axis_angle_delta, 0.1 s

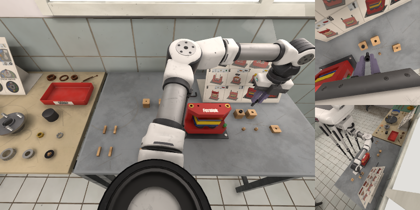R 612 -453 145, 1 -1 -100, -23 -97 0, 15. Base. Head -3 52. Camera 245 -4 604, 62 -3 -79, -5 -100 0

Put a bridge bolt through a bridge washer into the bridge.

position: -0.8 3.8 3.4; rotation: 0.02 0.02 1.00 26.5; gripper: 0.0
base: 0.0 0.0 0.0
